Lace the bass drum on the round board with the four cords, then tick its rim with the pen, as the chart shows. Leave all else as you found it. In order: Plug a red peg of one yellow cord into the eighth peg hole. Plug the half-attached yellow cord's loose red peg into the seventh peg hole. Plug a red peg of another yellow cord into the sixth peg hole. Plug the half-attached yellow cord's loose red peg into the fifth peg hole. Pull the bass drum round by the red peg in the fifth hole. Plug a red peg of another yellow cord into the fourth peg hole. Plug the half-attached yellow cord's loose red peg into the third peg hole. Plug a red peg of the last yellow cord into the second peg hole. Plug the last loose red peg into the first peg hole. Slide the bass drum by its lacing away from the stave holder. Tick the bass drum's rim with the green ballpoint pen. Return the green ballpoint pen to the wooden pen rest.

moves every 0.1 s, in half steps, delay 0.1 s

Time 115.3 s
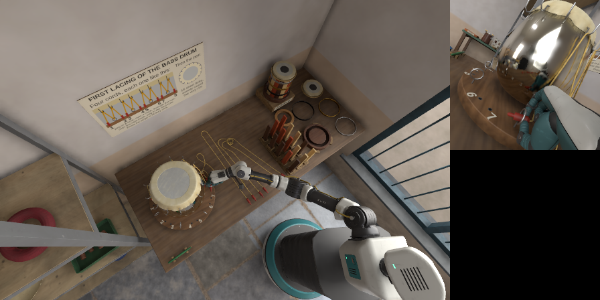C568 R485841332449583477419445482002t517534606i518557608m506545564r490542557l478541552e602802318

Rt501493501i499510500m500499506r500499505l500499504
Rt501492501i499509500l500500503
Ri499506500m500501503r500500502l500500502
R505496496t501496500i500501500r500500502
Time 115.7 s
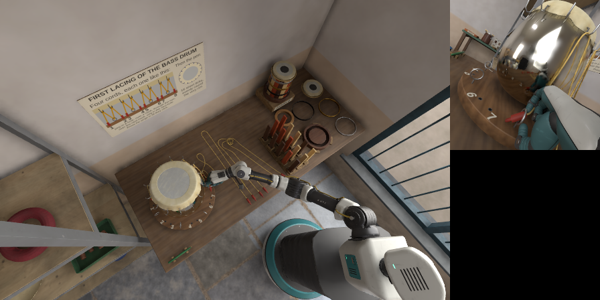C568 R485841331449583477419445482014t517527607i517568608m506543571r490541562l478539557e602802318

R504496498500500500500t500500499r500500502
Rt500502499i500498500m500500501r500500502l501500501
R502494499t500502500
Ri500499500r500499501
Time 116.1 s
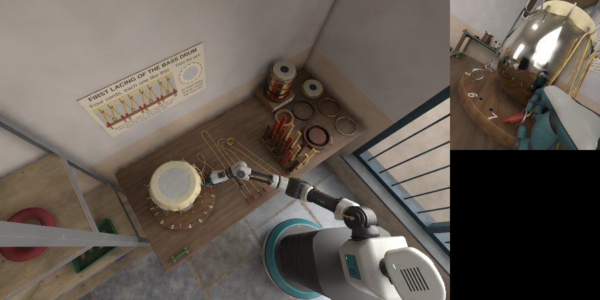C568 R485841331449583477419445482015t517526606i517568608m506544574r490541565l479539559e602802318

R504492498r500499501l500500501
R504490500t500501500
R505484502
R511480504
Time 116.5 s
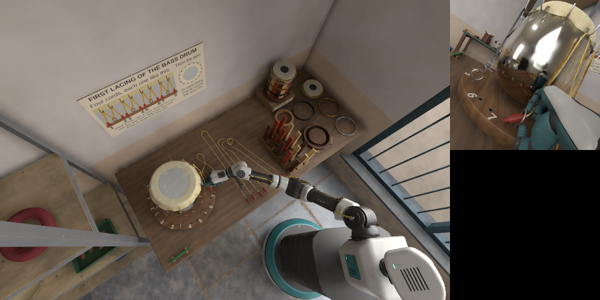C568 R485840332449583477419445482015t517526607i517567608m506543574r490540566l479539560e603802319

R515476504
R523476503
R529474503
R530482500508502499500
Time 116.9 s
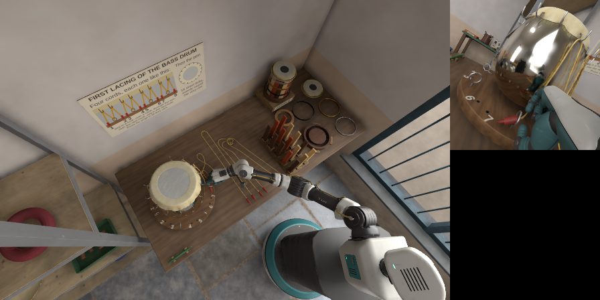C568 R489836333449583477419445482014t518527607i517567608m506543574r490540566l479539560e608803322

R524486496518504497500
R515492489528506494500
R509496485534508494500
R505500482539508494500
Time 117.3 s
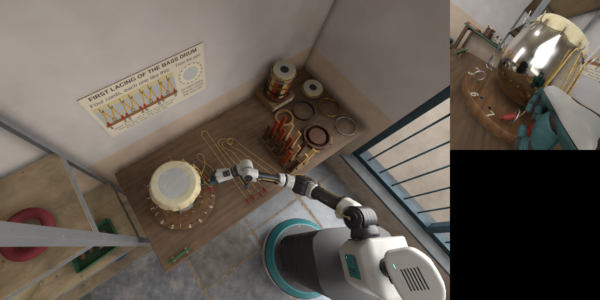C568 R493834333451586491417450477014t518527607i517567608m506543574r490540566l479539560e613807321

R505498482539508494500
R506498484538510492500
R507500486538510492500
R506500484539508494500
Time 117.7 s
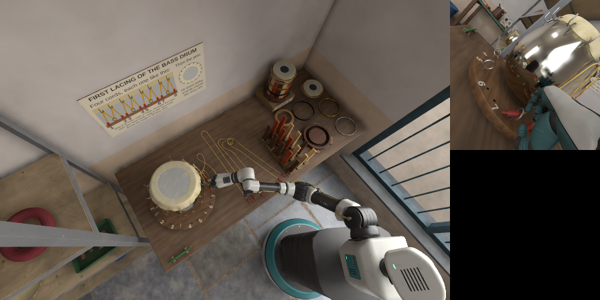C568 R494835331455588517413461471014t518527607i517567608m506543574r490540566l479539560e613813312

R506500484541508493500
R506500484540508491500
R506500484538510492500
R504504485537510495500
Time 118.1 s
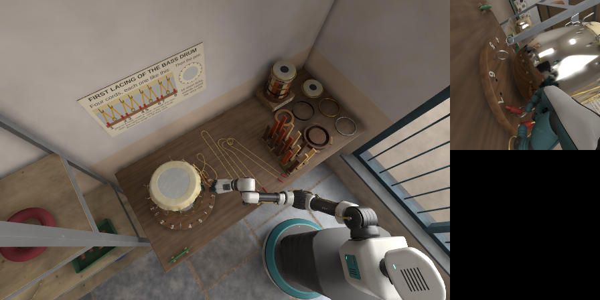C568 R495836329461582543409474467014t518527607i517567608m506543574r490540566l479539560e611817302

R502506484534508494500
R488508483526506495500
R474512481516504497500
R468514481
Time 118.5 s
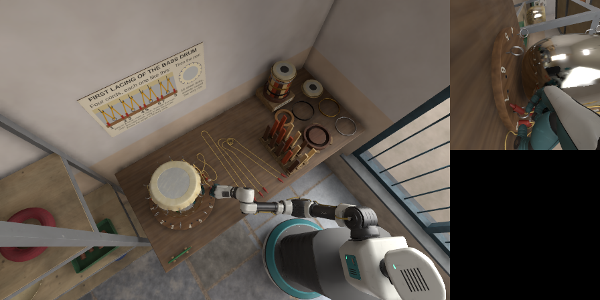C568 R494838327467572561407485467014t518527607i517567608m506543574r490540566l479539560e608819292

R474510485
R487504490
hold
hold
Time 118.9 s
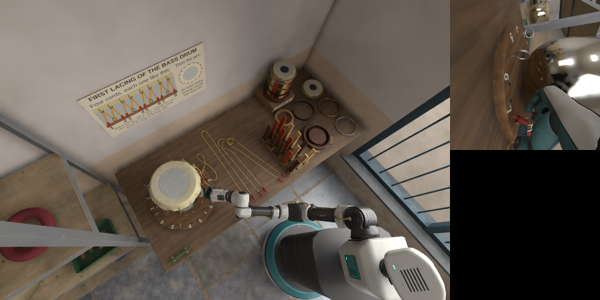C568 R489840324467571562407485467014t518527607i517567608m506543574r490540566l479539560e604818289

R502496499
hold
R500496500502500499500
R500498504
R497500508
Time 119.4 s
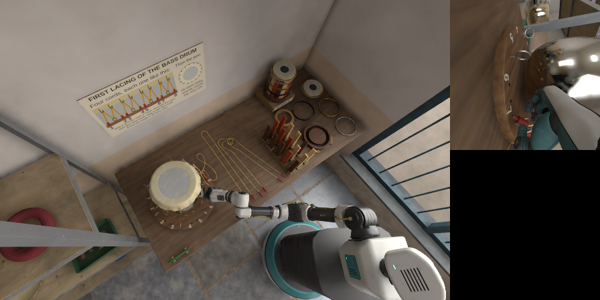C568 R489840325467571563407486467014t518527607i517567608m506543574r490540566l479539560e604817289

R495500509
R494500507
R497500508
R497500508
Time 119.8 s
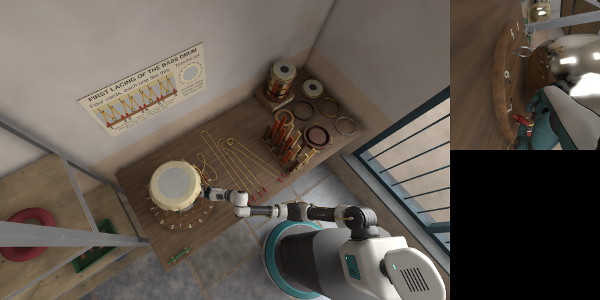C568 R488841326467571563407486467014t518527607i517567608m506543574r490540566l479539560e603816290

R497502508
R497504508
R499504507
R498502505
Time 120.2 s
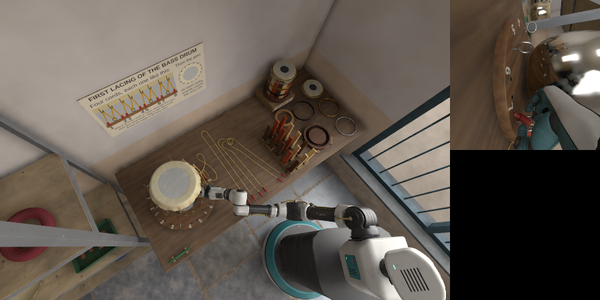C568 R487842328467571563407486467014t518527607i517567608m506543574r490540566l479539560e602815290

R499502503
hold
hold
hold
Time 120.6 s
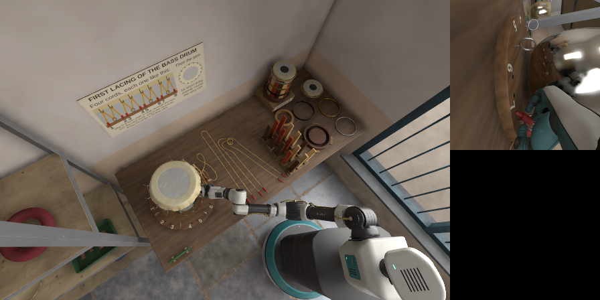C568 R486843329467571563407486467014t518527607i517567608m506543574r490540566l479539560e601815291

Rt500505500i500495500
hold
Rt500504500i501495500
Rt500502500i501495500
Ri501495500
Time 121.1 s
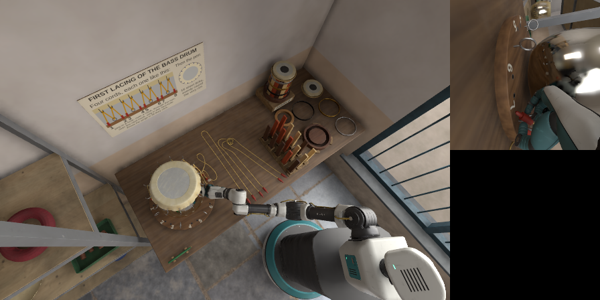C568 R486843329467571563407486467007t518532607i518562608m506543574r490540566l479539560e601815291

Rt500502500i500495500
Rt500503500i499500500
Rt500501498i500498498l500500499
Rt501504497i501494497m500500497r500500497l500500497
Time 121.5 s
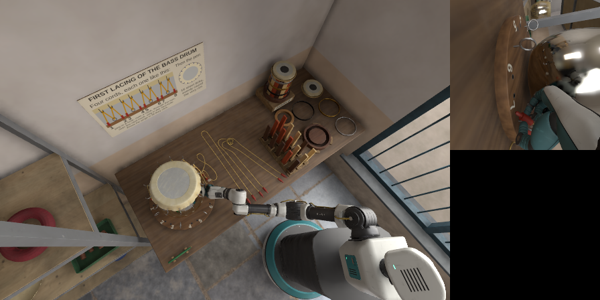C568 R486843329467571563407486467004t517533607i518559608m506543574r490540566l479539560e601815291

Rt501507496i502490495l501500497
Ri502492496m500500497r500500497
Rt501509497i502491496m500500497r500500497l501501498
Rm500500497l501501498
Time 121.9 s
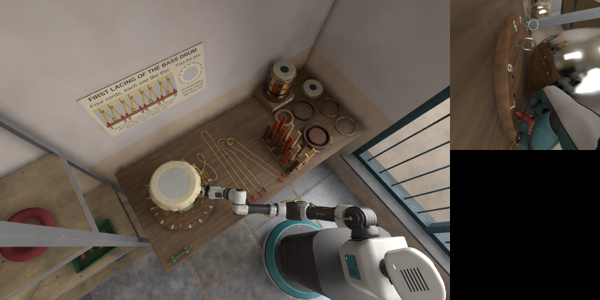C568 R486844329467571563407486467002t518534606i519557607m506544571r490540563l479539557e601815291

Rm500500497r500500497l500500498
Rt501509496m500500497r500500497l500500498
hold
Rm500500497r500501497l500501498
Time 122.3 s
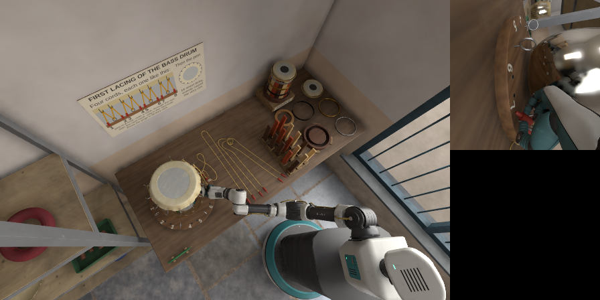C568 R486843329467571563407486467002t518534606i520557608m506544567r490540560l479540554e601815291

hold
hold
R504494494496498500500m500501498r500501499l500501498
R505492491487498501500
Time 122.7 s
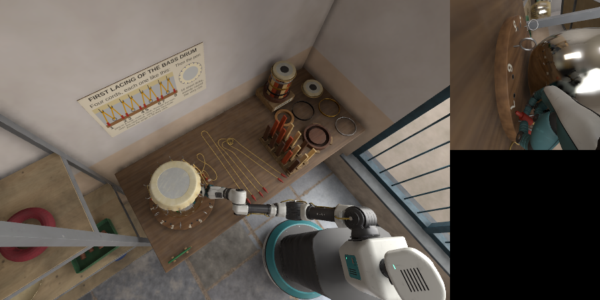C568 R486843329467572562407486467002t518534606i520557608m506544564r490541557l478541552e601815291

R506492489481500502500
R507492486478500501500i501491495m500501499r500501499
R506492484477500501500
R506490484474500500500
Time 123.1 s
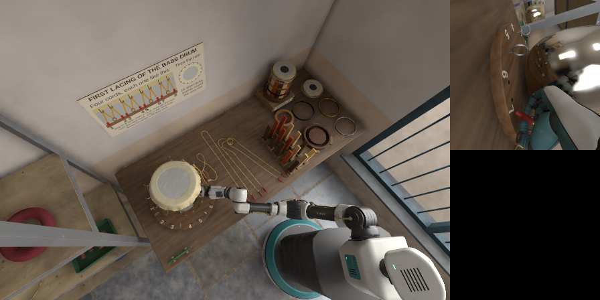C568 R487843326466579551407480469003t518534606i520557608m506545563r490542556l478542551e603815293

R510488483470498502500
R511482480466496502500
R514478477461496501500
R515472478461498501500
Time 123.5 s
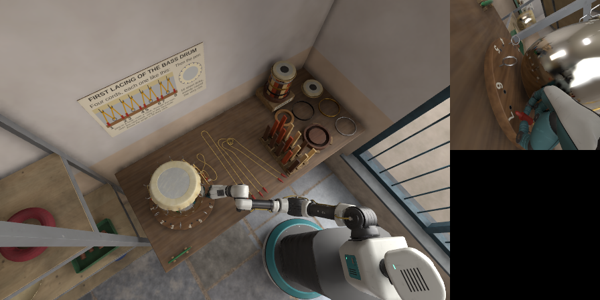C568 R489841321465589530408472473003t518534606i520557608m506545563r490542556l478542551e605815298

R517470484461498500500
R516468487462498499500
R513470490469500498500
R510480493480500500500
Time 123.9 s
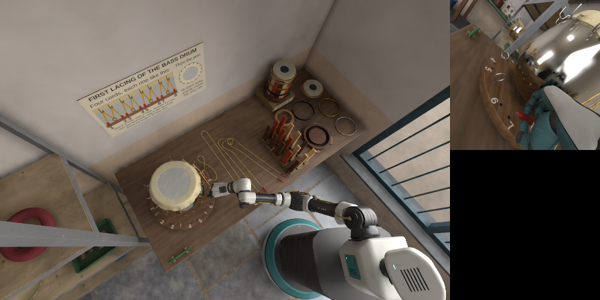C568 R492836318465593507408467480003t518534606i520557608m506545563r490542556l478542551e607814305

R505490496491500500500
hold
R501496497
hold
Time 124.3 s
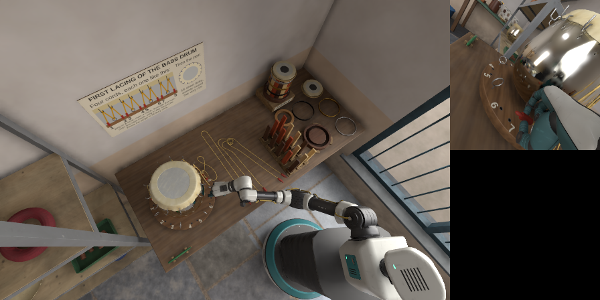C568 R492835317465594503408467482003t518534606i520557608m506545563r490542556l478542551e608813306

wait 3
R502492499
R505478502496502502500
R509458507492506501500
R514432512486512502500
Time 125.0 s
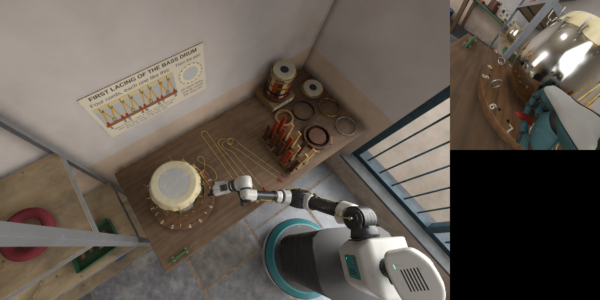C568 R493831318465594501407466484003t518534606i520557608m506545563r490542556l478542551e608813308

R515414515484516503500
R514404513482516503500
R511402510484516503500
R508400508484514503500
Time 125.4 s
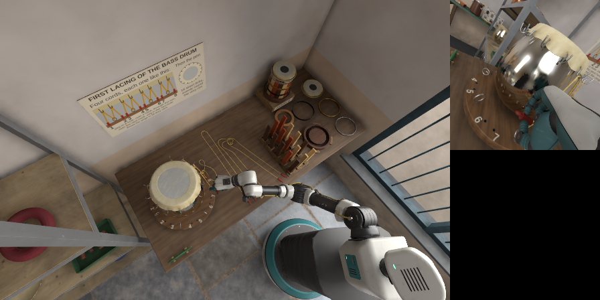C568 R495813321463593494407463499003t518534606i520557608m506545563r490542556l478542551e609809315

R505402507486514502500
R505398507486514502500
R504396505486512502500
R501392502488510503500
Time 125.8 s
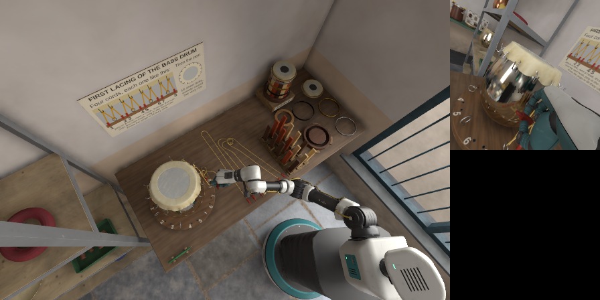C568 R496794322461591488408462512003t518534606i520557608m506545563r490542556l478542551e604802319

R497388499490510502500
R492388497492508501500
R486394497492506501500
R468426496496504500500
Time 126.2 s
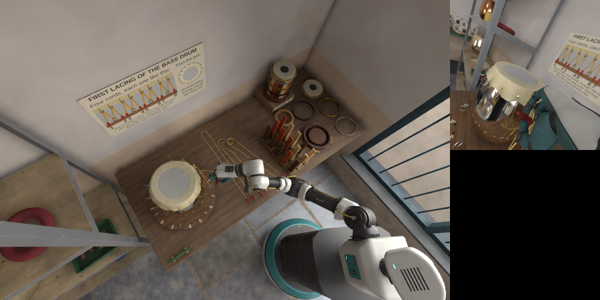C568 R494772322459590484410462520003t518534606i520557608m506545563r490542556l478542551e593793318

R450460495498504501500
R433490492t502508497i501490494r499501500
R429502492
R431504491
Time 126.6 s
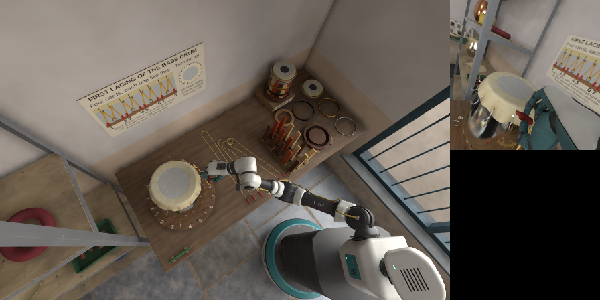C568 R481768321459590483410463522003t519534606i519557608m506545563r490543556l478542551e581786307

R440500487
R456498478
R475498467
R498502460
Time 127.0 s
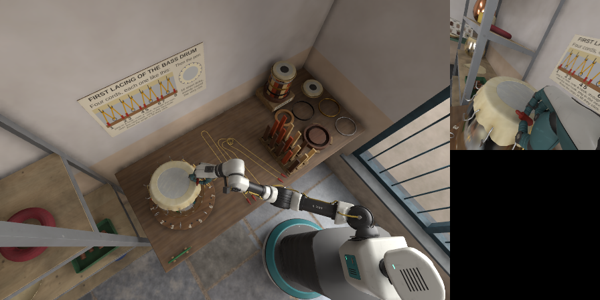C568 R471769317459590483410463522003t519534606i519557608m506545563r490543556l478542551e575781300

R517502458
R540506461
R556510469
R564520477
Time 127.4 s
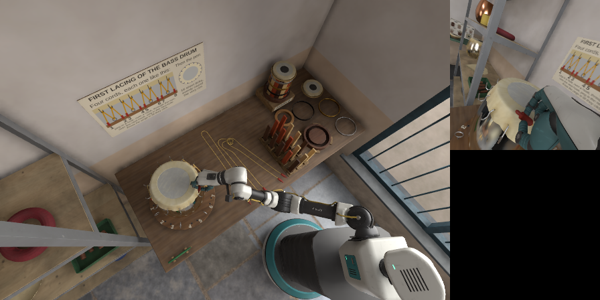C568 R477770310458589484410462522003t519534606i519557608m506545563r490543556l478542551e579789298

R565530483
R557542486499498498500
R552548489503494497500
R537540490509486496500
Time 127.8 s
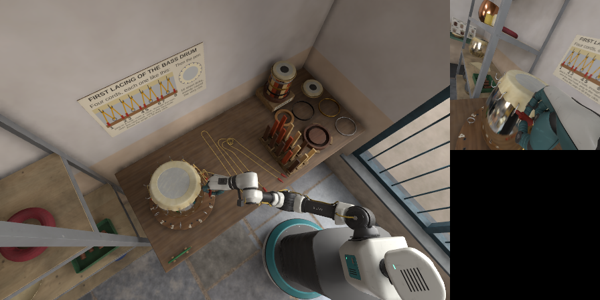C568 R489779307459590484410462520003t519534606i519557608m506545563r490543556l478542551e589800302

R525528492515478495500
R514518492519472494500
R511514491521470493500
R507506495514480496500
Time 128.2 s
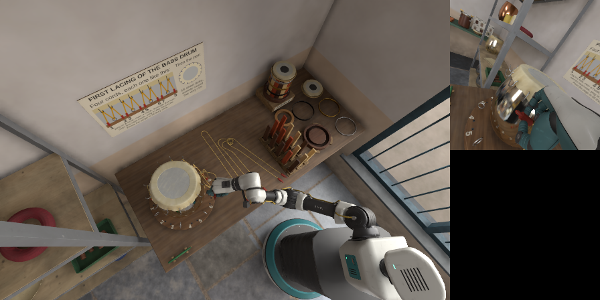C568 R493784306465593489407464499003t519534606i519557608m506545563r490543556l478542551e592801305

Rt500508496
hold
hold
hold
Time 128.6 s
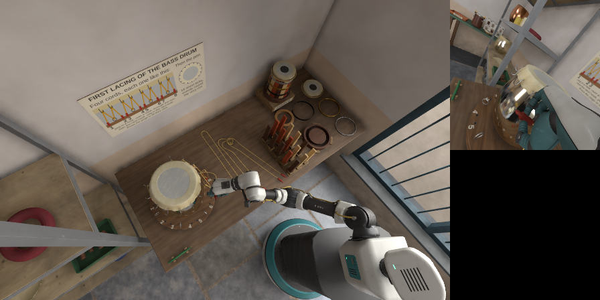C568 R493785306466593490406465495003t519534606i519557608m506545563r490543556l478542551e592801306

R505502496510488498500
R508510492519476494500
R509514492524468494500
R511514491522468495500
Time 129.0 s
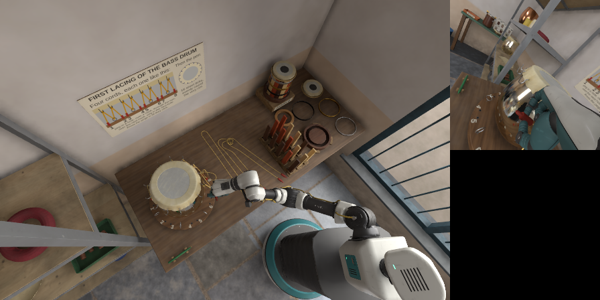C568 R494787305469595495407469479003t518534606i519557608m506545563r490543556l478542551e591800306

R511514491522468495500
R511514491523468492500
R509514492523468492500
R511514491524468494500
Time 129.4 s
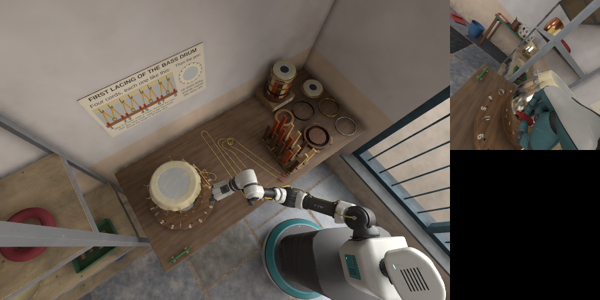C568 R496791304474596504414478454003t518534606i519557608m506545563r490543556l478542551e590799306

R511514491524470494500
R511514491523470492500
R511514491521470493500
R511516491522470495500
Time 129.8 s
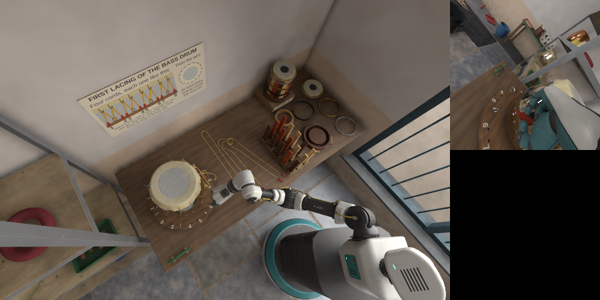C568 R498795303476596514425491434003t518534606i519557608m506545563r490543556l478542551e587798303

R511526491525476502500
R512536488526482510500
R514550487525492518500
R514556487525498526500
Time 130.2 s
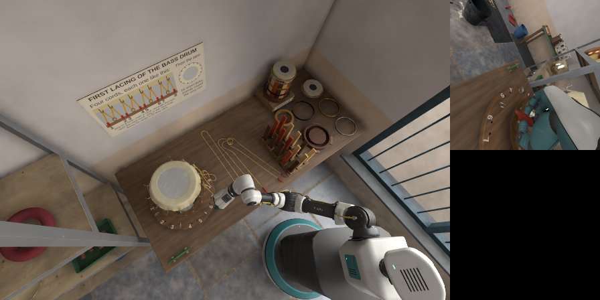C568 R500802302468591527435500424003t518534606i519557608m506545563r489543556l478542551e591804300

R514560487526500530500
R514560487526500530500
R512562488525500526500
R509562492521500524500
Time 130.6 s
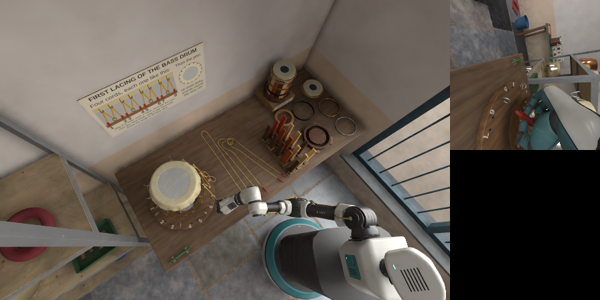C568 R501815301451577542435500424003t518534606i519557608m506545563r489543556l478542551e605817293

R507560495517500519500
R506560498514500518500
R502558499514500518500
R501558497513500516500
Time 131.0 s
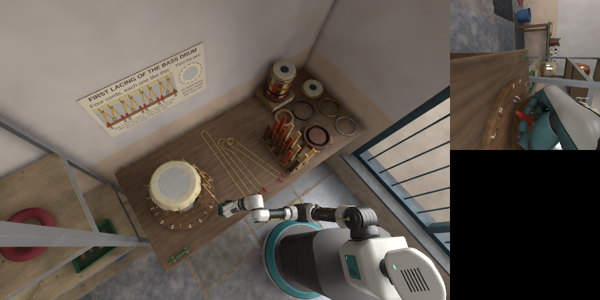C568 R502827301442565549435499424003t518534606i519557608m506545563r489543556l478542551e616824288

R496552502514500513500
R490542511512500512500t499508497
R474526526509500511500
R464514537506500508500
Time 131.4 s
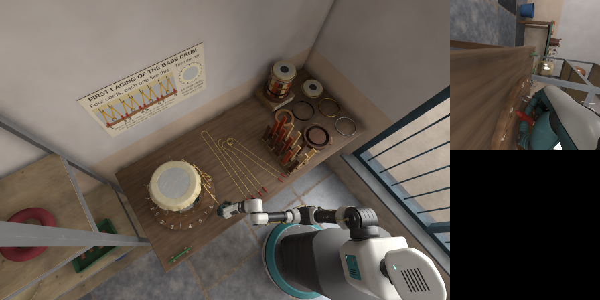C568 R499836303437555554435500424003t517534606i519557608m506545563r489543556l478542551e620825286

R456504543505500507500
R454502544504500505500
R453500542504500505500
R457500541504500505500
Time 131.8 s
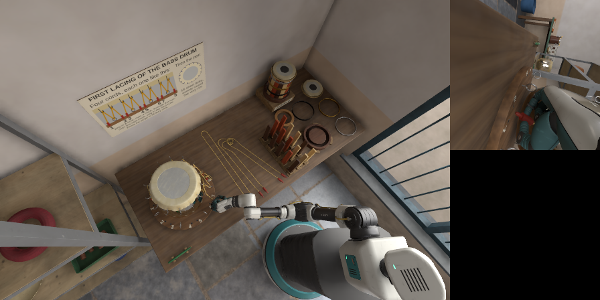C568 R489838313435551556435500424003t517534607i519557608m506545563r489543556l478542551e612821291

R465500535504500505500
R476500526
R488498512
R497494503501500502500
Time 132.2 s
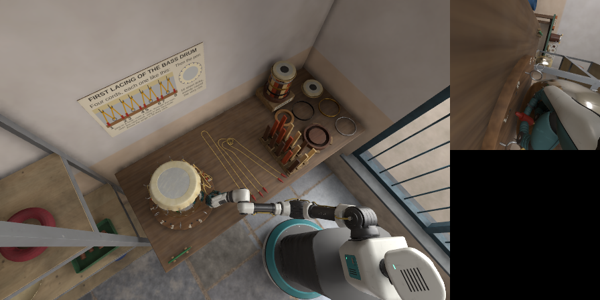C568 R483839318434549557435500424003t517534607i519557608m506545563r489543556l478542551e607818293

hold
hold
hold
R501500497499502503500t502506497i502492495
R503502497497504503500t501505498i501493496
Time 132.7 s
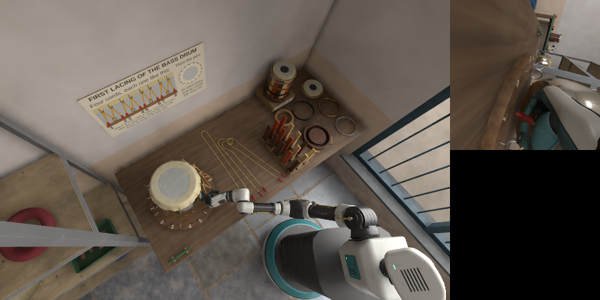C568 R483838318434548557435500424003t517534607i519557608m506545563r489543556l478542551e607818293

R503506497494508507500t501504498i501494496
R502504499492510508500
R502506499492510508500i501495497
R502504499492508508500t500503498
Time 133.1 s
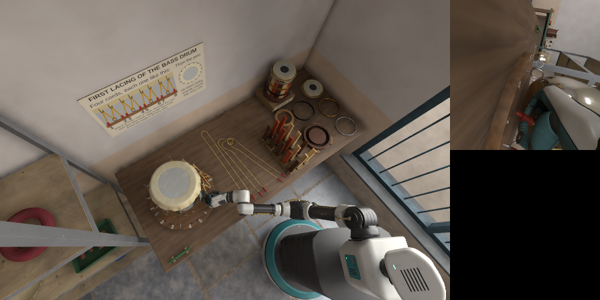C568 R483840319435548559431494428003t517533607i519557607m506545563r489543556l478542551e608819291

R504506498496506506500t500503499
R504504498
R503504497m500500501
R502502499l500500501
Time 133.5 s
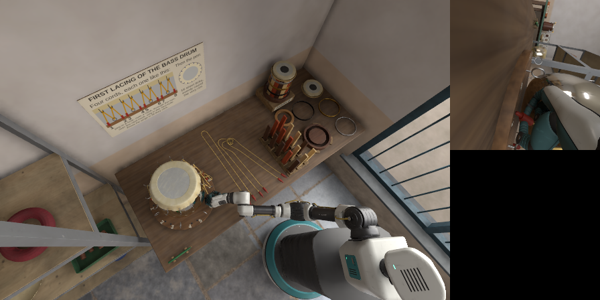C568 R483842319435548560429489431004t517533607i518557607m506545563r489543556l478542551e608819290

R504502498m500499501
R505500496
R506496493i501495498r500500501
R508494492i501496498
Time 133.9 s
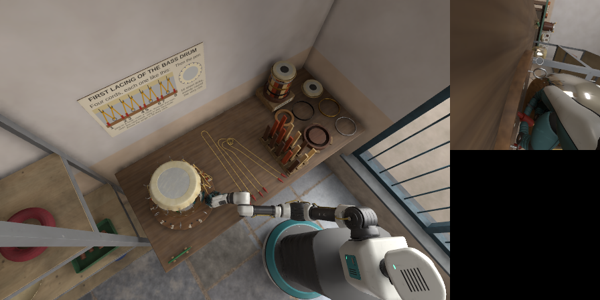C568 R483843318435548560429490431003t517533607i519557607m506545564r489543556l478542551e609820290

R508494494
R508494494
R506492493
R506494493
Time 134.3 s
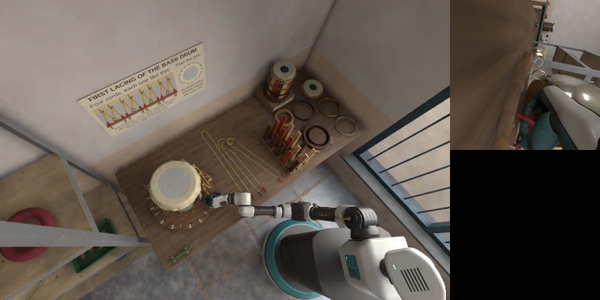C568 R484842317435548560429489431003t517533607i519557607m506544564r490543557l478542552e610820290

R508494494
R508496494
hold
R503498497
